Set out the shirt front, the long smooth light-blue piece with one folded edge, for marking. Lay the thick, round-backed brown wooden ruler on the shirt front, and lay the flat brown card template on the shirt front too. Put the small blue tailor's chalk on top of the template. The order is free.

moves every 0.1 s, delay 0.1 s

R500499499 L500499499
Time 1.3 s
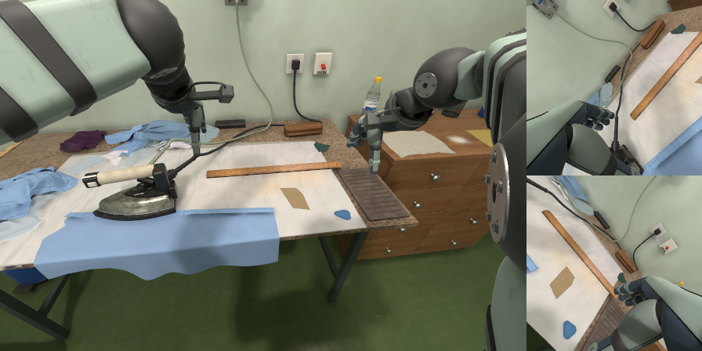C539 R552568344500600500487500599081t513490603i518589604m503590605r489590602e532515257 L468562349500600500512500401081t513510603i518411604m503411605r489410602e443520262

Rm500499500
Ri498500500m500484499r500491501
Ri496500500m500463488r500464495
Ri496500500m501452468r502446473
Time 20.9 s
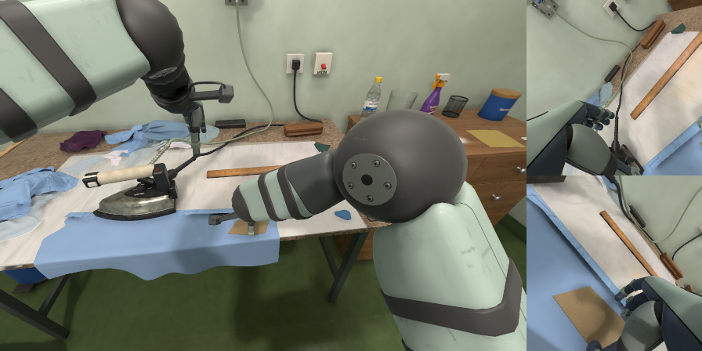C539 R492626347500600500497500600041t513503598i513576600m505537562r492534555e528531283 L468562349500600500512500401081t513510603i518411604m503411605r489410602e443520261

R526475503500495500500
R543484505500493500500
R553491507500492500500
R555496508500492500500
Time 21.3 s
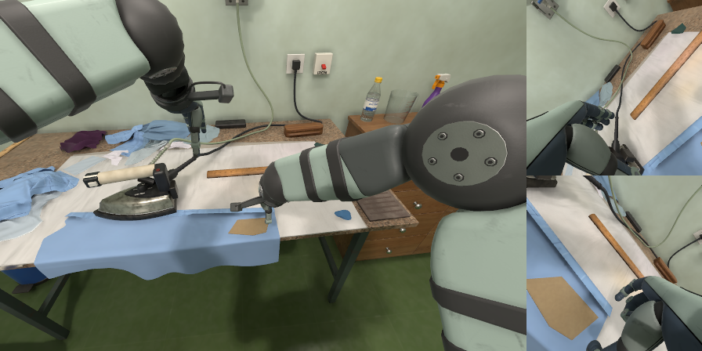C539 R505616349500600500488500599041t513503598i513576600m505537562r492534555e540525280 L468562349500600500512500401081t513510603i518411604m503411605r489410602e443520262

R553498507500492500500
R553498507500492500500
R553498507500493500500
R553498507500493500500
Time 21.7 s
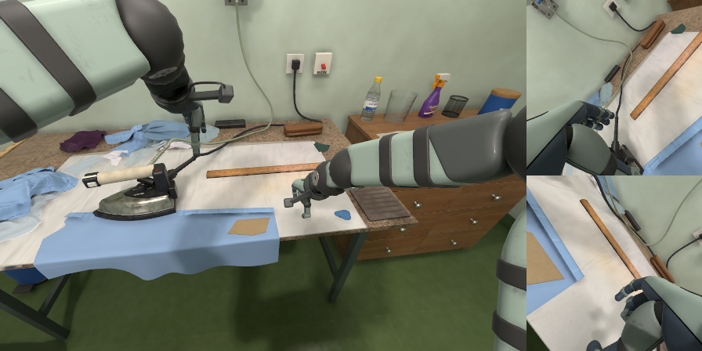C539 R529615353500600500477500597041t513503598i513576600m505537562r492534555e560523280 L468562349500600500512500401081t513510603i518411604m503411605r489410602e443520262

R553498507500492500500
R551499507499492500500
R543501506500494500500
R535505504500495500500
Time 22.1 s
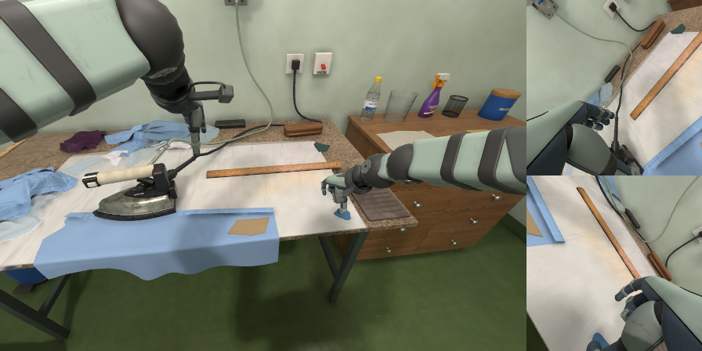C539 R551615357500600500466500594041t513503598i513576600m505537562r492534555e576526278 L468562349499600500512500401081t513510603i518411604m503411605r489410602e442520262

R525508503
R517510502500498500500
R509506500
hold
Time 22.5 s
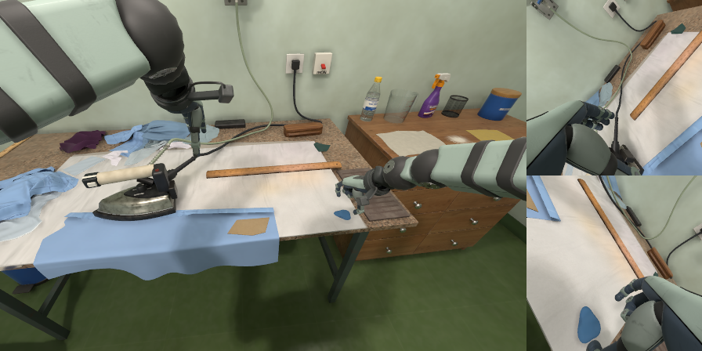C539 R562619358500600500462500593041t513503598i513576600m505537562r492534555e584530278 L468562349499600500512500401081t513510603i518411604m503411605r489410602e442520261

hold
hold
hold
hold
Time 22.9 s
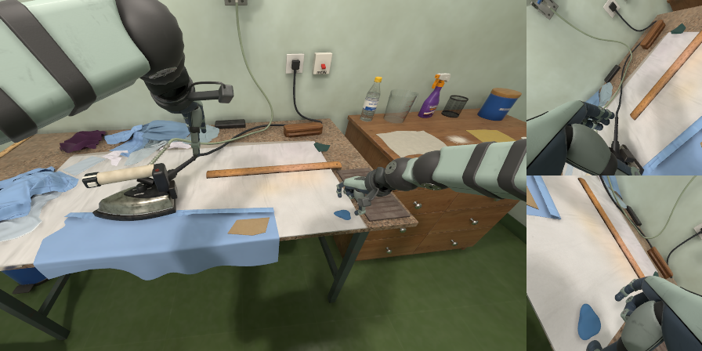C539 R562619358500600500462500593041t513503598i513576600m505537562r492534555e585530278 L468562349499600500512500401081t513510603i518411604m503411605r489410602e443520262

R498499499
hold
R498499499
hold
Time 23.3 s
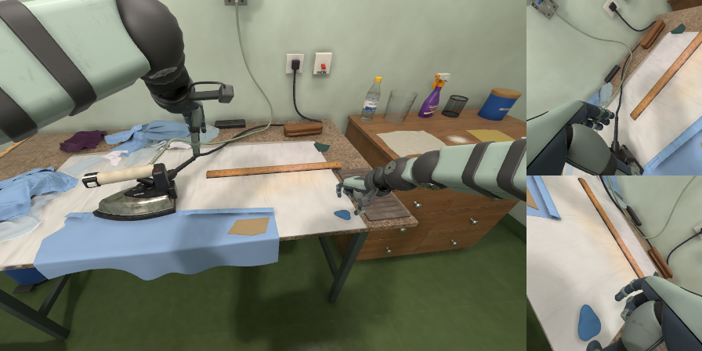C539 R561619358500600500462500593041t513503598i513576600m505537562r492534555e584530278 L468562349499600500512500401081t513510603i518411604m503411605r489410602e443520261

hold
R500504499t500502498i500498498e503504504
R500510498t500505494i500495494e503507506
R500513498500501500500e502507507
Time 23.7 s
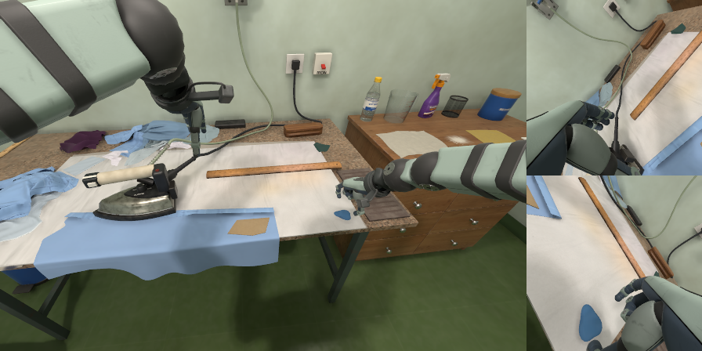C539 R561621359500600500462500593040t513504597i513575599m505537562r492534555e585531279 L468563349499600500512500401081t513510603i518411604m503411605r489410602e443520262

R501513498t500503500i500497500e501507507
R500513498t501510499i501490498m500500498r500500498e501508508
R500513499t500500499i500500498m500500501r500500501
R500513499i500501497m500500501r500500501
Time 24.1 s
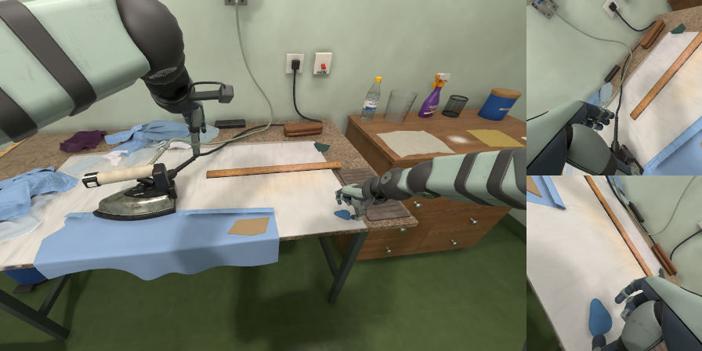C539 R562628358500600500463500593027t513512594i513566594m505537561r492534554e586534282 L468562349499600500512500401081t513510603i518411604m503411605r489410602e443520262

R500512499r500500501
R499510498500501499500
R499507498
R499504499
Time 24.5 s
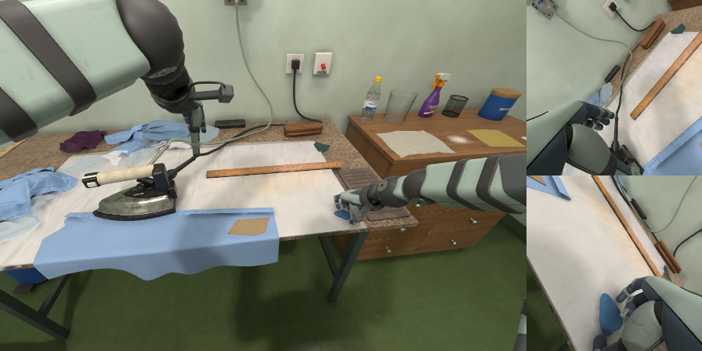C539 R562632358500600500464500593033t513508592i513571593m505537563r492534555e586536284 L468562349499600500512500401081t513510603i518411604m503411605r489410602e442520261

hold
hold
Ri500501501
Rt500502499i500499499
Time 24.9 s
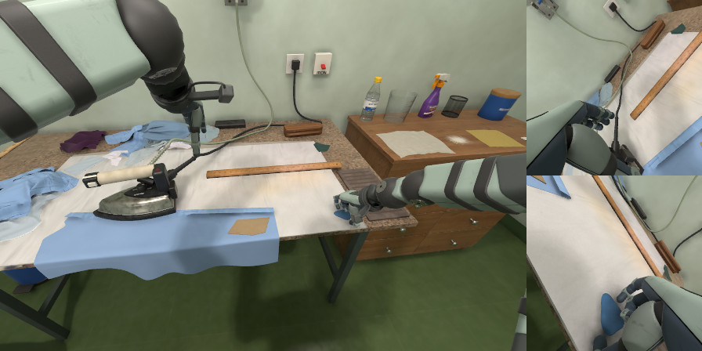C539 R562632359500600500464500593033t513507592i513570592m505537563r492534555e586536285 L468562349499600500512500401081t513510603i518411604m503411605r489410602e443520262

Rt500506498i500495499
hold
R500500498t501504499
Rt501504500i501495500
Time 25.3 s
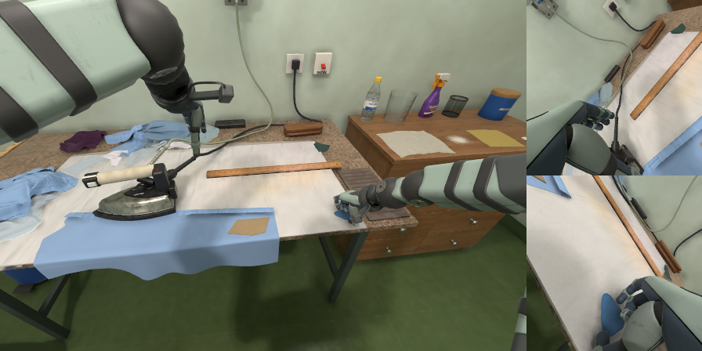C539 R562632358500600500464500593027t513512590i513567591m505537563r492534555e586537285 L468562349499600500512500401081t513510603i518411604m503411605r489410602e443520262

R500500498500500500500t501504500i501495500
Ri501495500
Rt500499500i499500500
Rt500501500i500498500m500500499r500500499
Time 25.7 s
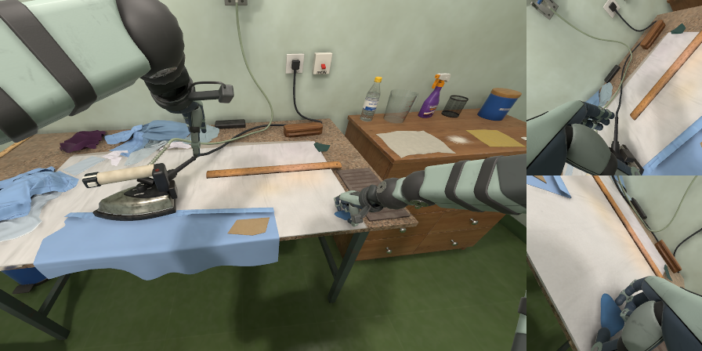C539 R562633358500600500464500593023t514515590i514563591m505537563r492534555e586537285 L468562349499600500512500401081t513510603i518411604m503411605r489410602e443520262

Rt500502500i501496499m500500497r500500497
hold
Rt500504499i501495499m500500497
Rm500500497r500500498
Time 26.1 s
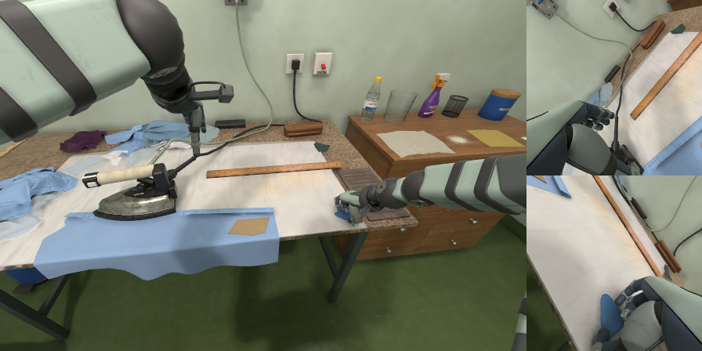C539 R562632358500600500464500593022t514515590i514562591m505537560r492534553e586537285 L468562349499600500512500401081t513510603i518411604m503411605r489410602e443520262

Rr500500498
Rm500500497r500500498
hold
Rm500500497r500501498
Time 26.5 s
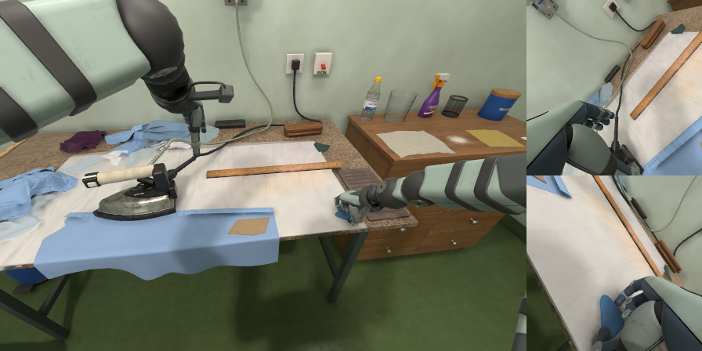C539 R562632358500600500464500593021t514516590i514562591m505537557r492534551e586537285 L468562349499600500512500401081t513510603i518411604m503411605r489410602e443520262

R499500499
hold
R499499499
R499495499
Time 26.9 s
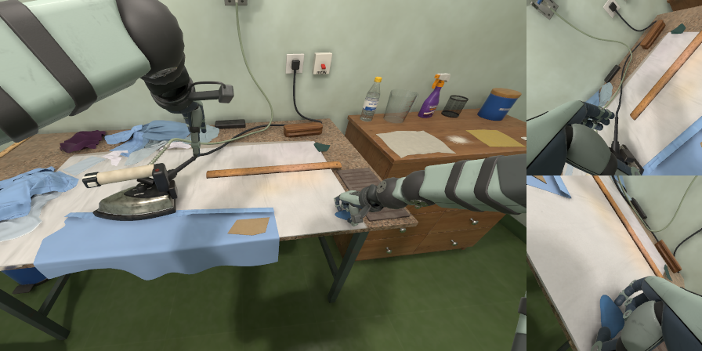C539 R562632358500600500464500593021t514516590i514562591m505537554r492535549e586536285 L468562349499600500512500401081t513510603i518411604m503411605r489410602e443520262

R499488499
R499479499500499500500t500504499i500495499m500501500r500501499
R496473498
R481473496500497500500
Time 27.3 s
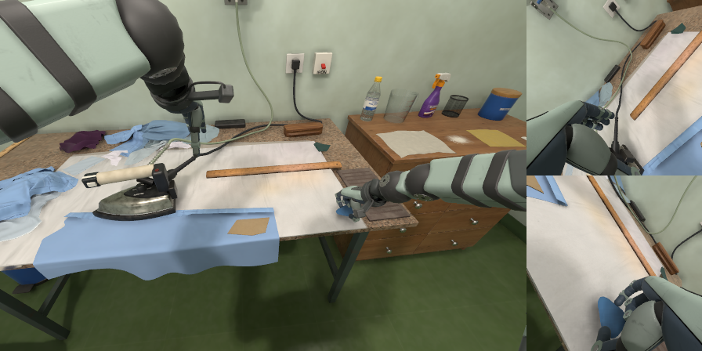C539 R562626358500600500463500593021t514516590i514562591m505537554r492536549e586534282 L468562349499600500512500401081t513510603i518411604m503411605r489410602e443520261

R464478494500496500500
R454487493500495500500
R449496491500495500500
R448499491500494500500
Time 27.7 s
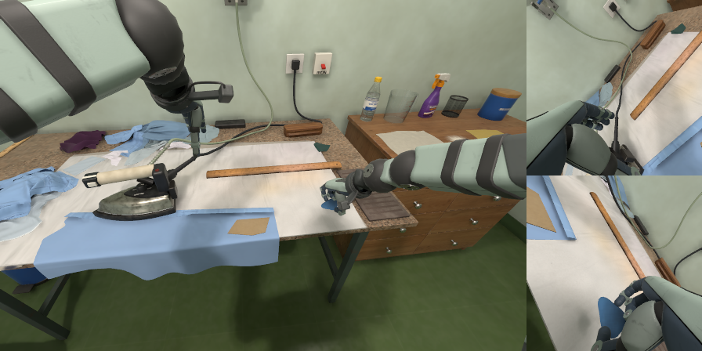C539 R546619356500600500457500590021t514516590i514562591m505538554r492536548e579528280 L467562349499600500512500401081t513510603i518411604m503411605r489410602e443520262

R447500490500494500500
R447500491501494500500
R448499491501495500500
R448499491500495500500
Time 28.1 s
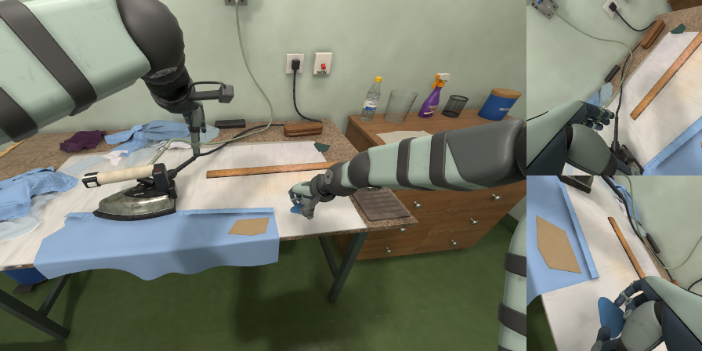C539 R523619352500600500449500586021t514516590i514562591m505538554r492536548e567526283 L468562349499600500512500401081t513510603i518411604m503411605r489410602e443520261

R447500491500494500500
R449500491500494500500
R454501492500495500500
R464507494501496501500
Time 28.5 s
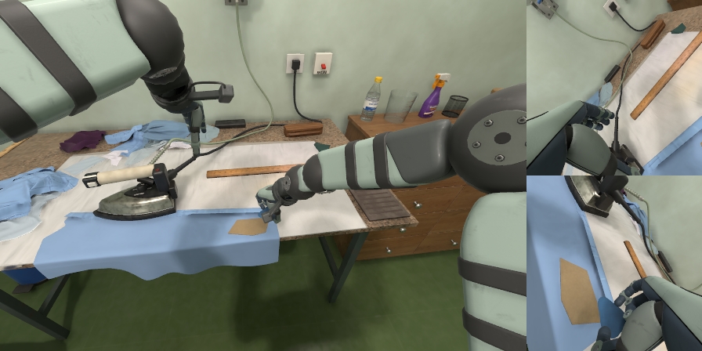C539 R499620348501600500442501581021t514516590i514562591m505538554r492536548e550527285 L468562349499600500512500401081t513510603i518411604m503411605r489410602e443520261

R474514495501497501500
R485516497
R493517498500499500500e495512511
R499514499
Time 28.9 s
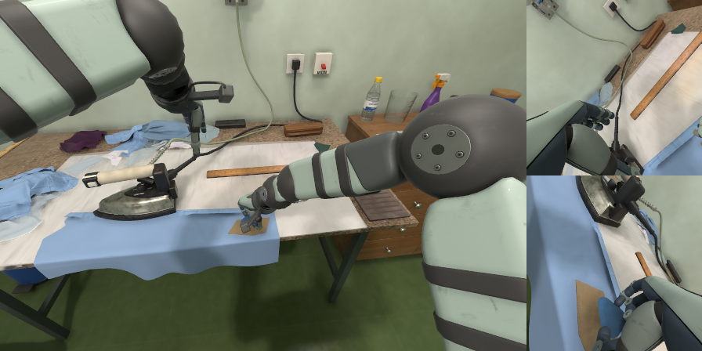C539 R491626347500600500440500580021t514516590i514562591m505538554r492536548e545530288 L468562349500600500512500401081t513510603i518411604m503411605r489410602e443520261

R501512499
R501509499
R501506499
R500503499
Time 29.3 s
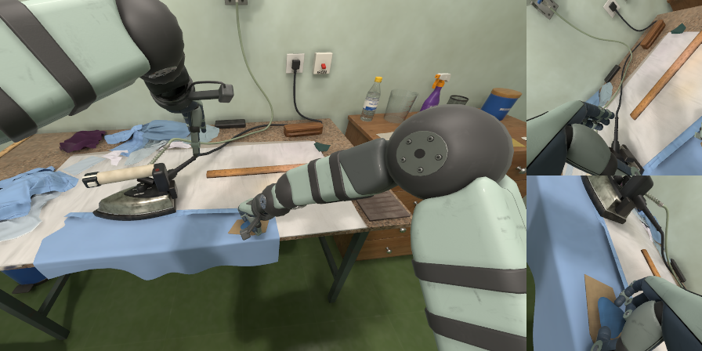C539 R491631346500600500439500579021t514516590i514562591m505538554r492536548e544533291 L468562349500600500512500401081t513510603i518411604m503411605r489410602e443520261

hold
hold
Rt500503499i500496499
Rt500501500i500499500
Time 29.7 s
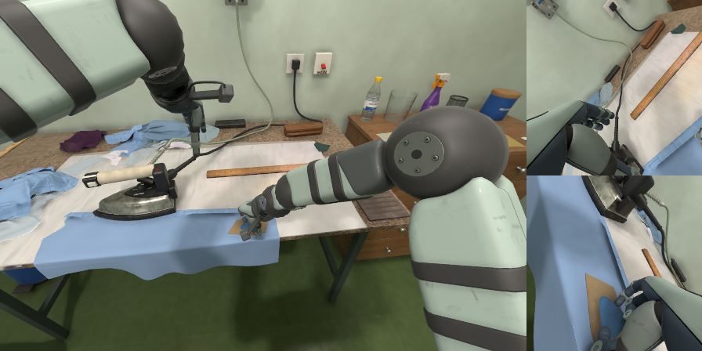C539 R491631347500600500439500580021t514516590i514562591m505538554r492536548e544534291 L468562349500600500512500401081t513510603i518411604m503411605r489410602e443520261

Rt500499500i500501500
hold
Rt500498500i500501500
Rt500498500i500502500
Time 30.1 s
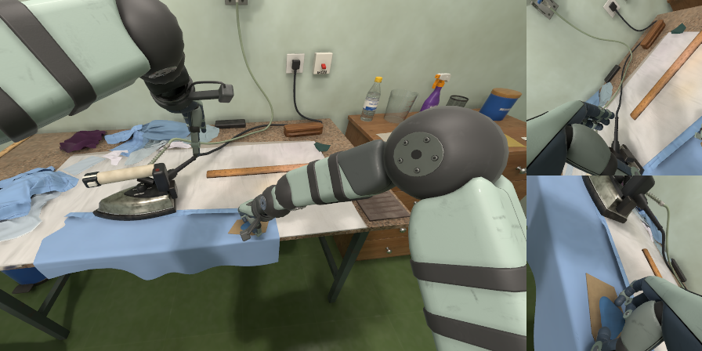C539 R491631346500600500439500579022t513516591i514562592m505538554r492536548e544534291 L468562349500600500512500401081t513510603i518411604m503411605r489410602e443520261

Rt499496500i499504500m500499502r500499502
Rt498495501i499506500m500499505r500499504
Rt499496500m500499506r500499505
Rm500500505r500499504
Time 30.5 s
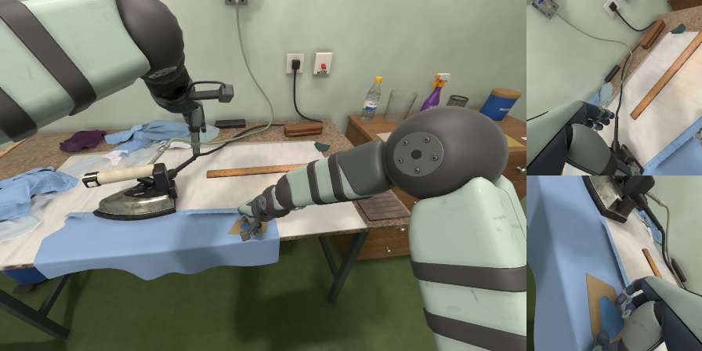C539 R491631346500600500439500579028t512511591i513567592m505536557r492535551e544534291 L468562349500600500512500401081t513510603i518411604m503411605r489410602e443520261

Rm500500503r500499504
Rm500500502
R501498499
R501494499
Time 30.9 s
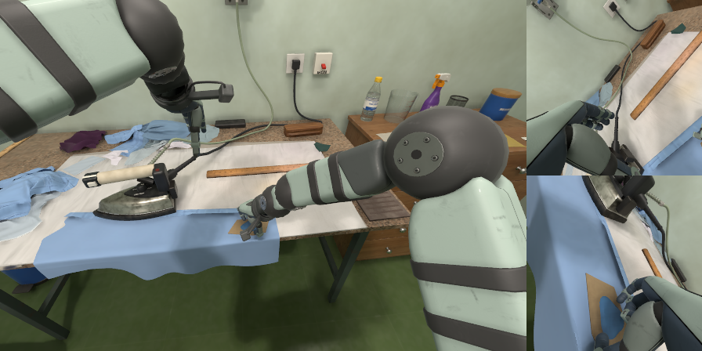C539 R491631346500600500439500579030t512510591i513569592m505536562r492534555e544534291 L468562349500600500512500401081t513510603i518411604m503411605r489410602e443520261

R500489499
R500482499
R500476501
R503470506501502500500
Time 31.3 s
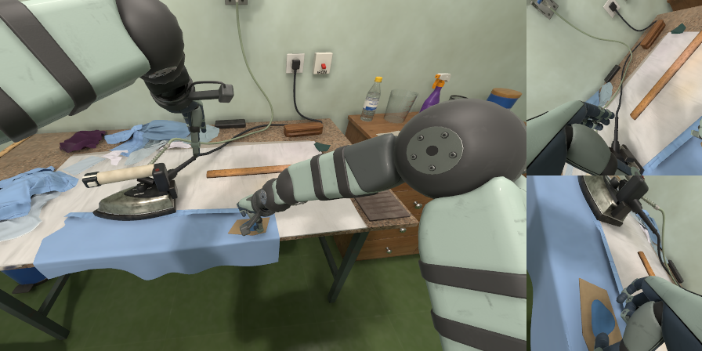C539 R491624347500600500439500579030t512510591i513569592m505536562r492534555e545530288 L468562349500600500512500401081t513510603i518411604m503411605r489410602e443520261

R506467514502503501500
R508475522503504502500
R510487528503505503500
R510494526503505503500
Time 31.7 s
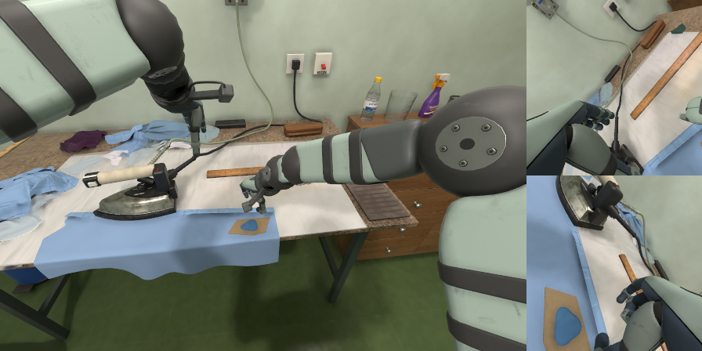C539 R493614354498600504443496582030t512510591i513569592m505536562r492534555e547528286 L468562349500600500512500401081t513510603i518411604m503411605r489410602e443520262

R508496521503504502500
R504497511
R501498502501501500500
hold
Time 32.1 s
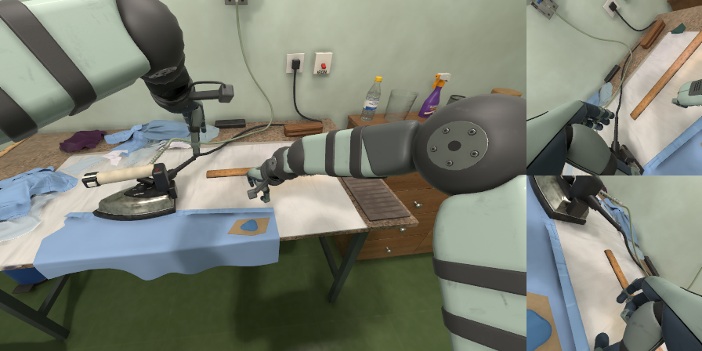C539 R496613362496600507447492585030t512510591i513569592m505536562r492534555e549530288 L468562349499600500512500401081t513510603i518411604m503411605r489410602e443520261

R500500498
Rt503502502i504495503m499496502r500496502
Rt507517502i504494504m499499506r500500507
Rt508527500i504494504m499503509r499502509
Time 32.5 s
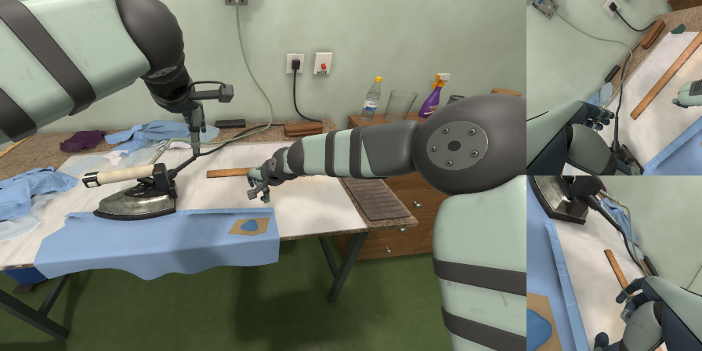C539 R496613362496600507448492585024t515513592i516566594m505534564r492531558e549530288 L468562349500600500512500401081t513510603i518411604m503411605r489410602e443520261

Rt508527498i502497503m500504509r499502509
Rt506527494i501500503m500505509r499503509
Rt504520494i500502503m500506509r499504509
Rt503514495i500503503m500507509r499505509
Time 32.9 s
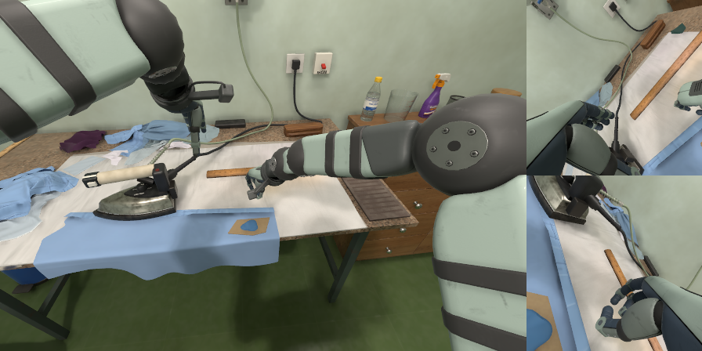C539 R496613362496600507448492585000t523545589i517564598m505540576r491535569e549530288 L468562349500600500512500401081t513510603i518411604m503411605r489410602e443520261

Rt503508497i500504502m499507509r500506509
Rt502503500i500504502m500508508r500507508
Rt502501503i500504502m500509508r500508508
Rt502499505i500504502m500510507r500509508
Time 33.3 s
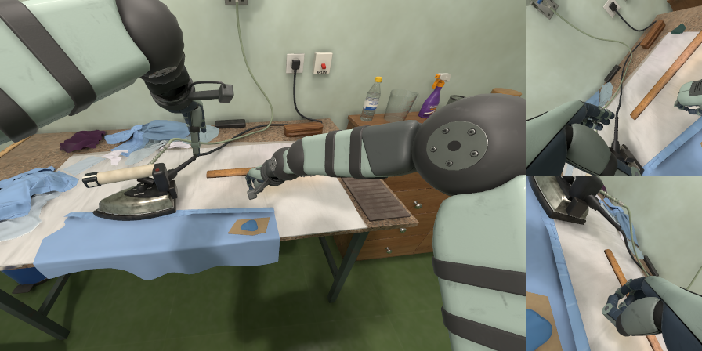C539 R496613362496600507448492585000t526552587i517568601m504548585r490542579e549530288 L468562349500600500512500401081t513510603i518411604m503411605r489410602e443520261

Rt502499505i500504502m500511506r500510507
Rt502498504i500504501m500512506r500510506
Rt503497504i500504501m500512505r500511506
Rt506496504i500505501m500513504r500512505
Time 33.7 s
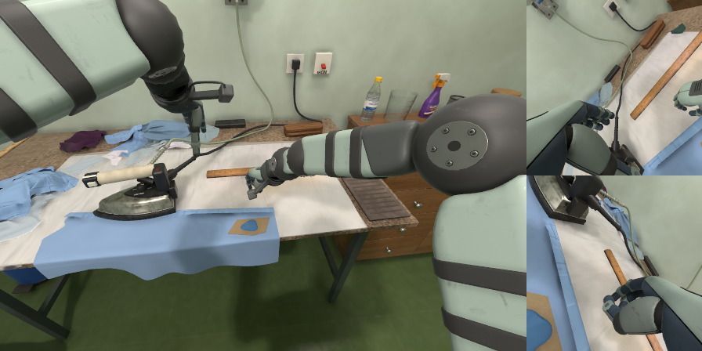C539 R496613362496600507448492585005t529551593i517574603m504563594r490555588e549530288 L468562349500600500512500401081t513510603i518411604m503411605r489410602e443520261

Rt506497503m500513503r500512504
R501499499t506498501i500504501m500511503r500511503
Rt505499500i500504501m499508502r500508503
Rt505500499i500504500m499506502r500506503
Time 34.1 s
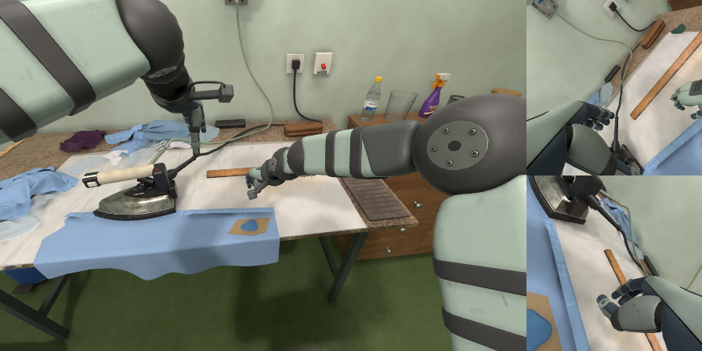C539 R496613362496600507448492585017t535547596i517578604m504576598r490567593e549530288 L468562349500600500512500401081t513510603i518411604m503411605r489410602e443520261

Rt505500499i500505500m500505502r500504503
Rt505500499i500505500m500504502r499504502
R502500504501502501500t505500498m500504502r499504502
R506500514503504502500t505501498i501504499m500504502r500505502
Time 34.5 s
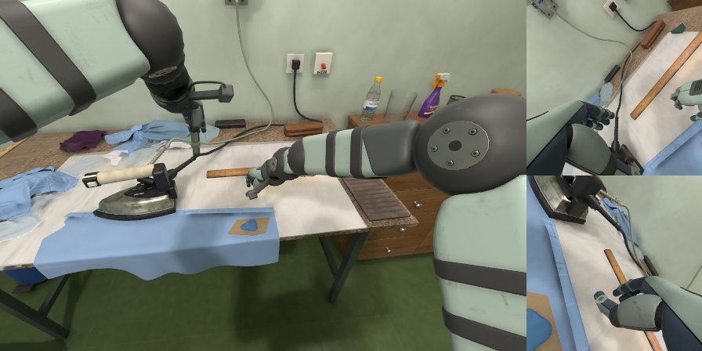C539 R496613362496600507448492585024t541547595i518585604m504582600r490573596e549530288 L468562349500600500512500401081t513510603i518411604m503411605r489410602e443520261

R510499527505507504500t507501496i500505499m500504502r500504502
R514499539507510505500t515503491m500504502r500504502
R517500545508512506500t519505487i500503500m500505501r500505502
R517500547508513506500t518506486i501504499m500505501r500505501
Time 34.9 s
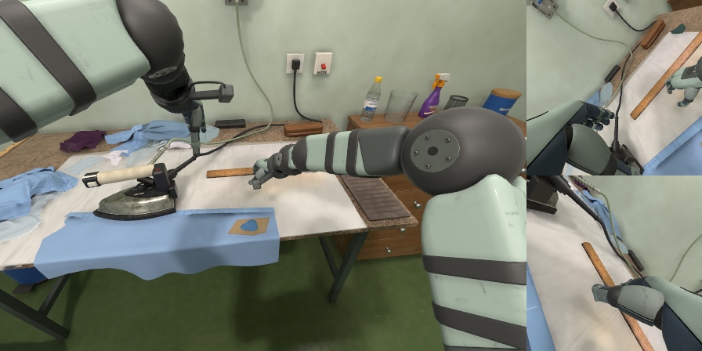C539 R502613379490598517462480590027t556550587i518590603m504588603r490580599e550537294 L468562349500600500512500401081t513510603i518411604m503411605r489410602e443520261

R517500547509513506500t515507484i501504499m500505501r500505501
R516501546509512506500t511507483i500505498m500505501r500505501
R514504540507511505500t508507485m500505500r500505501
R511508532506508504500t504505490i500502499m500505500r500505500
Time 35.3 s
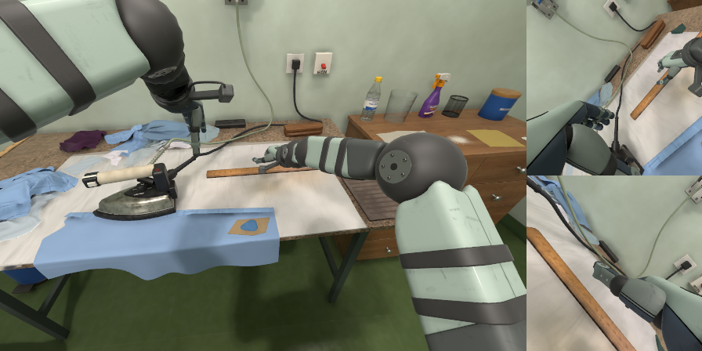C539 R509614399486594530481468593024t573558567i518596601m503595604r490586601e548548302 L468562349499600500512500401081t513510603i518411604m503411605r489410602e443520261

R508511524505506503500t500503496r500505500
R506511517503504502500t500501499r499506500
R504508510502502501500
R502503503r499505499
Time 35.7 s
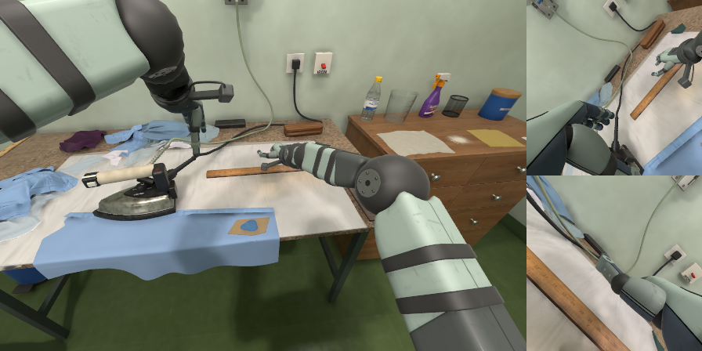C539 R511618408485592535488463592023t574561563i518596601m503598604r489592601e547556305 L468562349499600500512500401081t513510603i518411604m503411605r489410602e443520261

Rt500499500r500504499
Rt501499500
hold
R500506499t500500499
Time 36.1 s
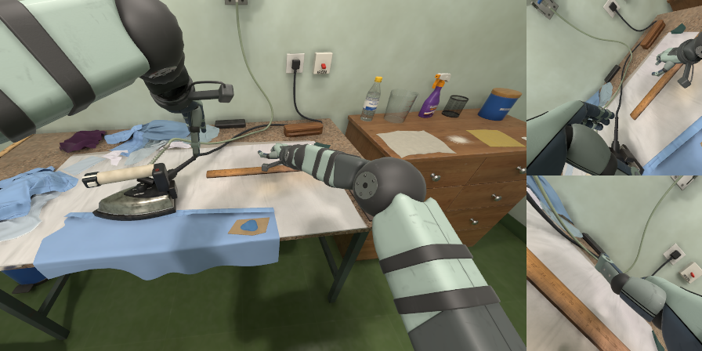C539 R512619408485592536488462592024t574560563i518596601m503598604r489597600e547558306 L468562349500600500512500401081t513510603i518411604m503411605r489410602e443520261

R500517501
R499525501
R499526501t499500500
R500524500
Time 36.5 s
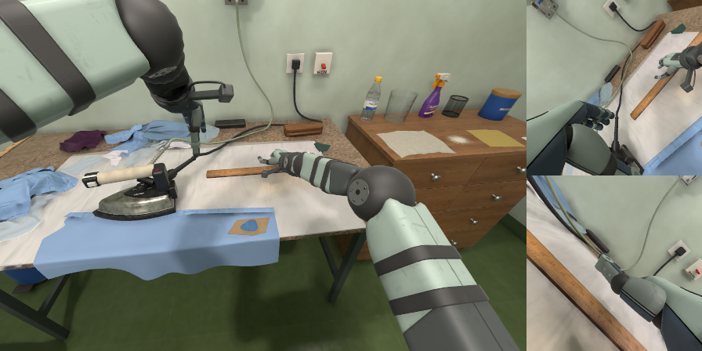C539 R511627409485592536488463592024t574561562i518596601m503598604r489597600e546563307 L468562349500600500512500401081t513510603i518411604m503411605r489410602e443520261

R501519499t499500500
R500514498
R500510499
R500507499t499501500
